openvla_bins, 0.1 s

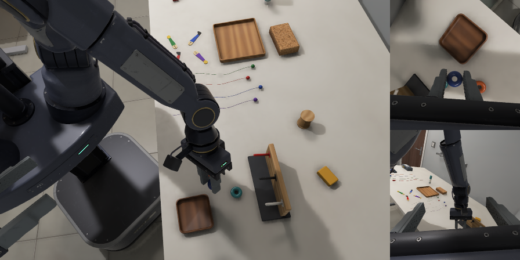R -233 77 402, 71 -62 32, 62 34 -71, 110. L 36 126 655, 14 76 63, -65 -41 64, 29. Camera 711, -10 -46 -88

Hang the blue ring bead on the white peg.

128 128 128 128 128 128 255 140 137 122 140 150 127 0
